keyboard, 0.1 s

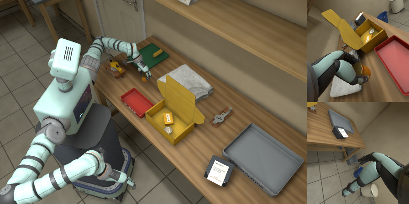R -172 983 348, 0 100 0, 97 0 -26, 81, tips 13 -10 103, 18 89 104, 3 90 105. L -105 1103 1081, -2 100 2, -83 -2 56, 33, tips 13 -15 105, 18 -59 105, 4 -61 106. Base. Camera 1269, -3 78 62, 100 4 0

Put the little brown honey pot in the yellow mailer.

L> d9 f2 s26 e2 x15
